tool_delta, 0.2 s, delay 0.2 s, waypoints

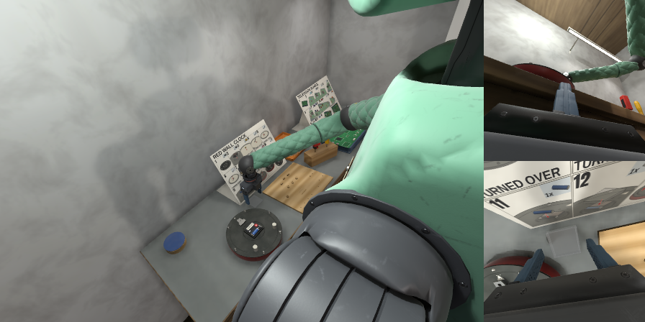R -76 842 802, 0 100 0, 69 0 73, 82. L 49 924 509, -25 -88 41, 85 0 53, 0. Base. Camera 888, -10 60 79, 99 16 0

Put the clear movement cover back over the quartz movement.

R500500530500500498500 L500500501499499499500 B500500500
